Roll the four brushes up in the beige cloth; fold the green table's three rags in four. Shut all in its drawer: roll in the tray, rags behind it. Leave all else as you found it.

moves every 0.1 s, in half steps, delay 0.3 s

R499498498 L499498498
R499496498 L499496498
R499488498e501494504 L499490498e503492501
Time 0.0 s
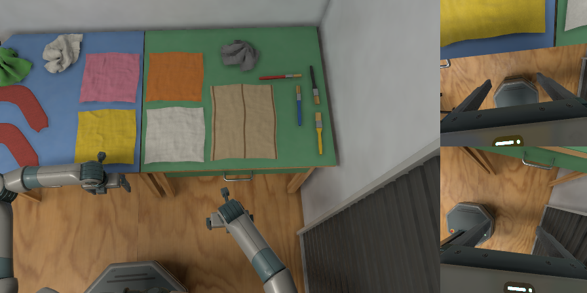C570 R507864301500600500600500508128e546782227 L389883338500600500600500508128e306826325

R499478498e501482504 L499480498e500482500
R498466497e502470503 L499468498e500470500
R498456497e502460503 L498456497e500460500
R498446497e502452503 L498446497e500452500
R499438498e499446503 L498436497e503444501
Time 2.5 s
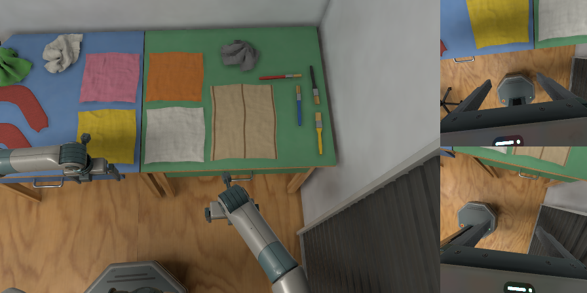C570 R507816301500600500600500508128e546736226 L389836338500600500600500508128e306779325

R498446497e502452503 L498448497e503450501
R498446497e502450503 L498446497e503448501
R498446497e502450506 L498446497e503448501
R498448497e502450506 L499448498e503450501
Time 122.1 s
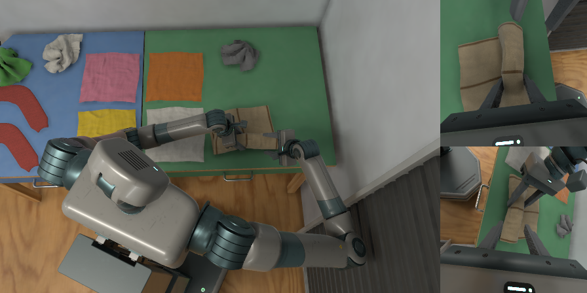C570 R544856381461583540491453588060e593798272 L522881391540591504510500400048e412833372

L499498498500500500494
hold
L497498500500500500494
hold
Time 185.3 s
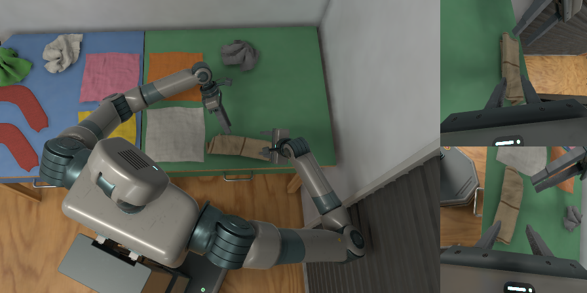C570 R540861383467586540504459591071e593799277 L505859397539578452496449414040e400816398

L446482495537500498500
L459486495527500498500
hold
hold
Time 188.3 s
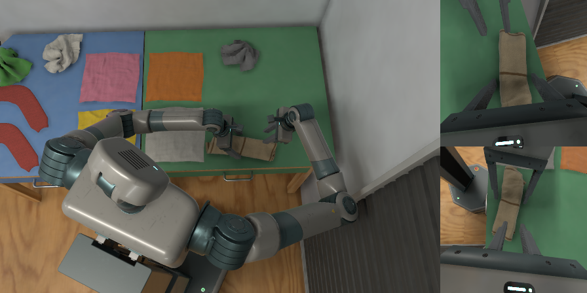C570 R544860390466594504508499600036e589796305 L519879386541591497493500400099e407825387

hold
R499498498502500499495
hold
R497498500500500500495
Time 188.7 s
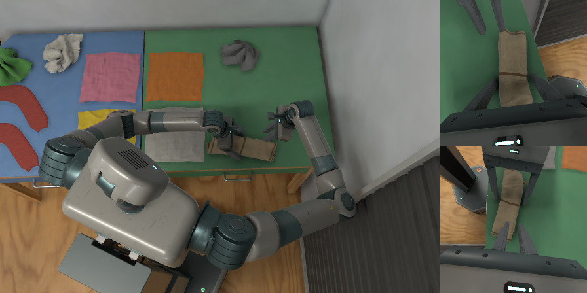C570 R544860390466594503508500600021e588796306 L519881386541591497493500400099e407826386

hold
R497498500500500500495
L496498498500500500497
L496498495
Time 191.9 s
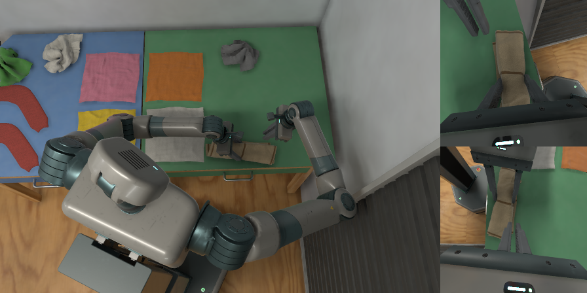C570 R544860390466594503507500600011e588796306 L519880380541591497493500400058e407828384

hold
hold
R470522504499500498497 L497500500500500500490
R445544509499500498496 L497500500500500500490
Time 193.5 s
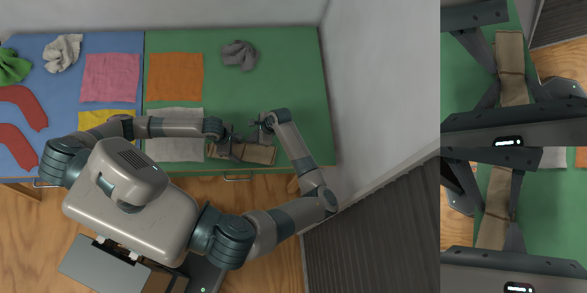C570 R529880392466594503507500600000e578808310 L519880379541591497493500400070e407828383

hold
hold
R498504501
R498504507
R498504510
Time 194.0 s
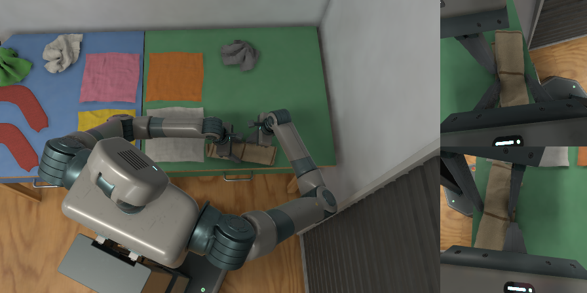C570 R529882392466594503507499600000e577808310 L519880379541591497493500400070e407828383

R497504513
R497504513
R499504511
R499504511
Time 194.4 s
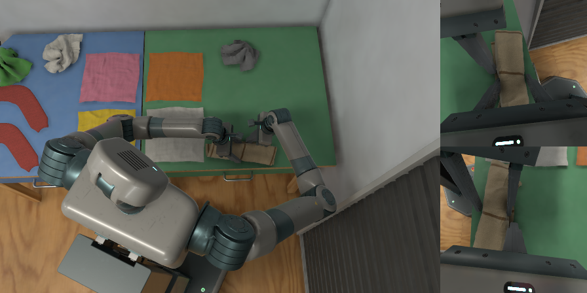C570 R529882394466594503507500600000e577808311 L519880379541591497493500400070e407828383

R500504513
R500504513
R500504513
hold
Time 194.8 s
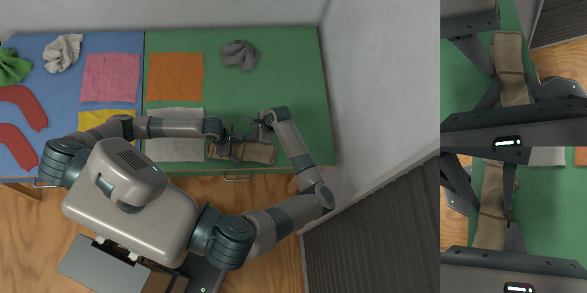C570 R529882395466594502507500600000e576808313 L519880379541591497493500400070e407828383

L499498498500502500497
L499498498500502500509
hold
hold
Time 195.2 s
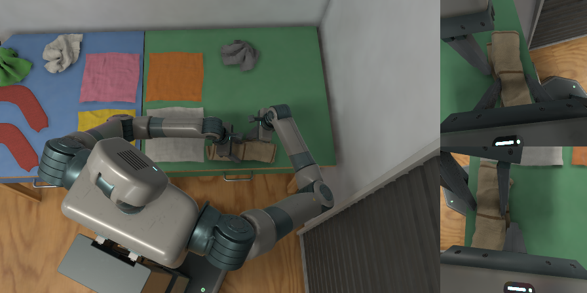C570 R529882397466594502507500600000e575808314 L519880379541591497493500400067e407828383

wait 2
L498498504500500500496
R498500501 L499500508
R498496501 L499500508500500500496
R500490500500500500510 L499500508
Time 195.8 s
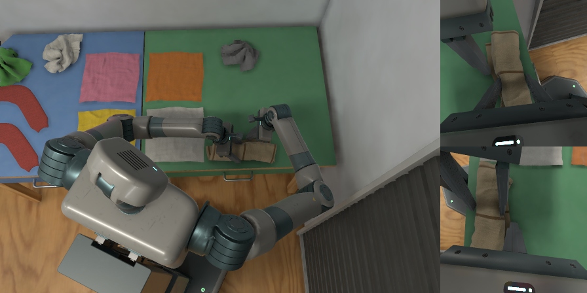C570 R529882397466594502507500600000e575808314 L519880379541591496492500400067e407828384

R506474498 L498498504502500499496
R515456496500500500511
R529434494 L496500498500500500496
R538422492 L497500497
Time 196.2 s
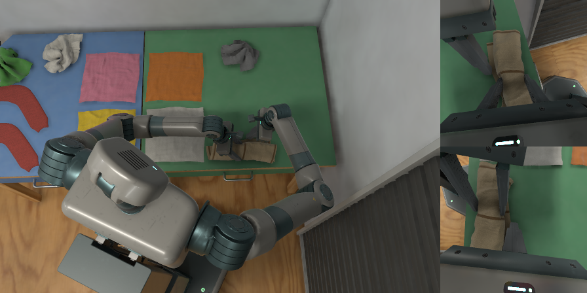C570 R529880397466594502507500600010e576807314 L519880381541591496492500400058e407827384

R532436494 L499502498500500500496
hold
hold
R499496498
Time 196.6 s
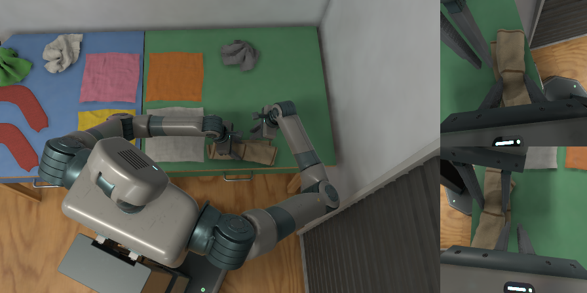C570 R535869397466594503508500600020e581802313 L519880381541591496492500400057e407827384

hold
hold
hold
R509484495502500499507 L497496500490500501500
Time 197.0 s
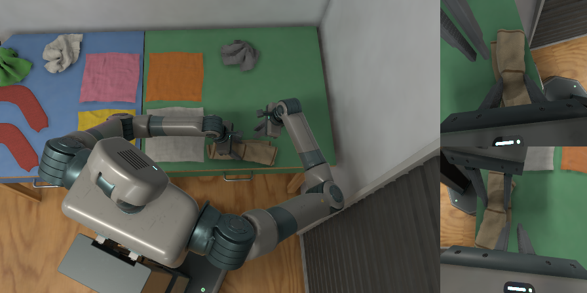C570 R535868396466594502507500600020e582801313 L519880381541591496492500400057e406827384

R518468490504500499514 L497494500480500501500
R527456485507500499500 L498490501471500503500
R527456483507500499506 L498488501469500503505
R520462481507500499500 L500486500469500503500
R515468477509500498504 L498486501469500503500
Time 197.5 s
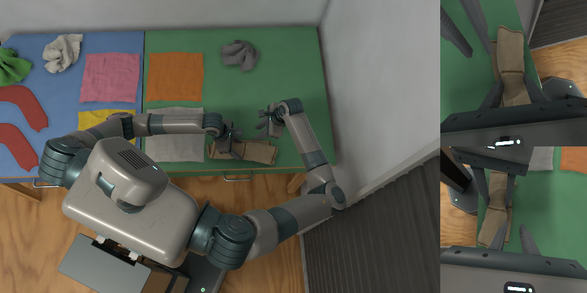C570 R538864395466594504507498600034e584800310 L519880381540591488492491401056e407826385

R508472475512500498500 L498488501467500501500
R503476472513500500503e525488455 L497486503467500501500
R500480469516500500500 L498486501469500500500
R499482467516500500503 L500486503470500502500
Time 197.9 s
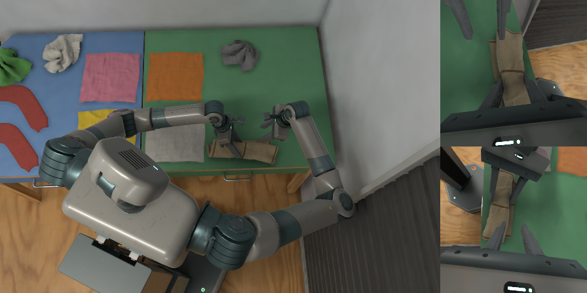C570 R542859392467594509507493599044e588797304 L519878381538588472493473404056e409824388

R499486467517500499500 L500486503470500502500
R498490470516500500504 L498488501469500503500
R494494471514500498500 L497490503469500503500
R494496474514500498503 L497490503467500501500
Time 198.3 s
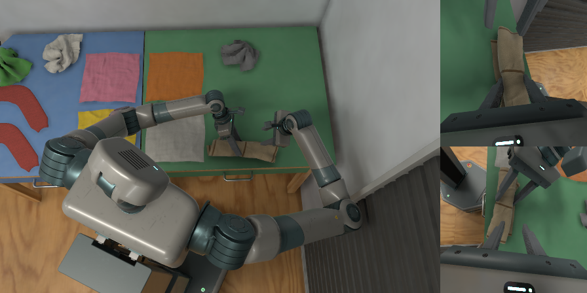C570 R542856386467593519507483598054e592796295 L519876382537581454493453412056e411823389

R492498475513500500500 L497490503467500501500
R491500476513500500503 L498488501469498503500
R489500478513500500500 L497490500469500503500
R489500478512500498500 L498490501470500502500
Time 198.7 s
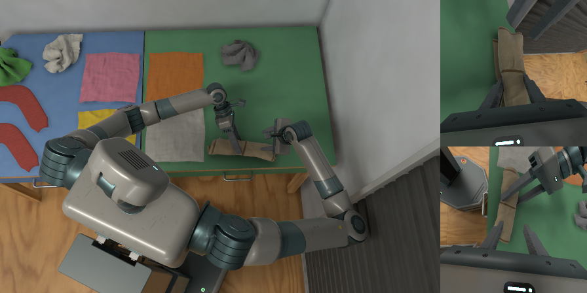C570 R541855382468591525507476597057e594795286 L519875382536572441494439421055e415822390

R490500482510500499500 L497492500470500502500
R492502484510500499503 L497490503470500502500
R493504488 L497490503469500503500
R491506489507500499500 L498492504469500503500
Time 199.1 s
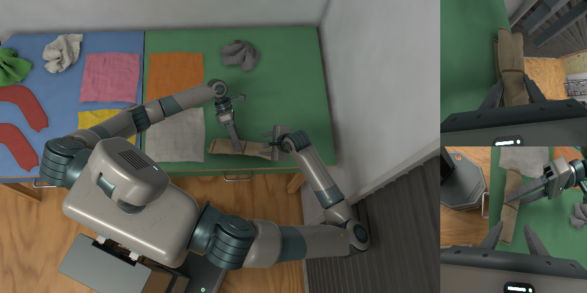C570 R540856379468589532507468595063e595795280 L519874383536560428495424435056e421820390

R495506491507500499500 L497494503469500503500
R494508492507500499500 L497494500471500503500
L497492500480500501500
hold
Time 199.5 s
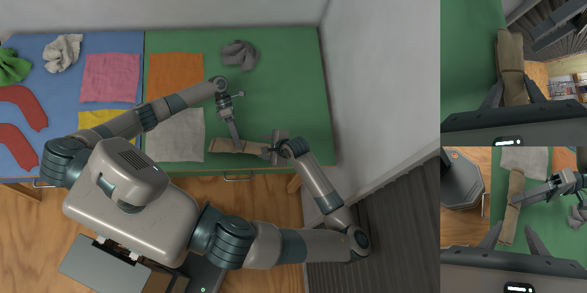C570 R539857377469588536507465593063e595796276 L519873383535548419496415448056e429817390

hold
hold
hold
hold
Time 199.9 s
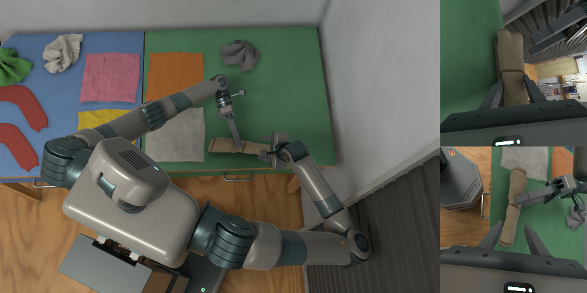C570 R539858377469587537507463593063e595796274 L519872383534541415497410456056e434814390

R491530508 L497498497497500500500
R484560516
R479574518
R480566519502500499500 L497496500500500500500
R481550518
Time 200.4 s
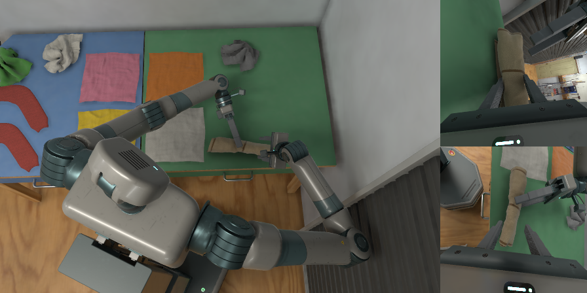C570 R539860377469587537507463593063e593798275 L519872383534540415497410456056e434814390

R482542515
R483534514
R486530512500500500497
R489522512
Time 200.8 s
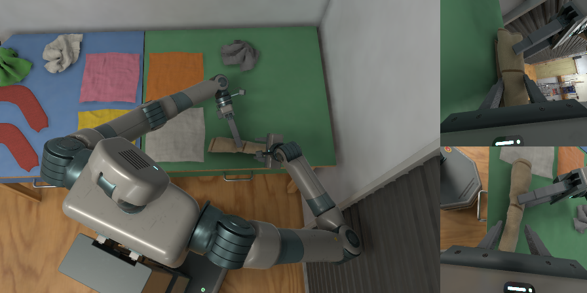C570 R536871381468587538507463593063e589804278 L519872383534540415497410456056e435814390

R492516509500500500497
R492510506500500500497
R495506504500500500497
R497504503500500500497
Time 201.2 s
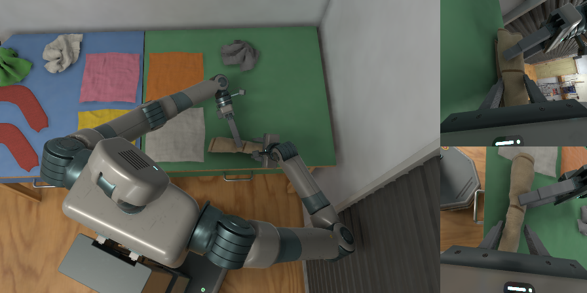C570 R534876383468587537507463593059e587807280 L519872383534540415497410456056e435814390

R500502503502500499497
R498502504502500499497
R498502501500500500497
R497500500500500500497
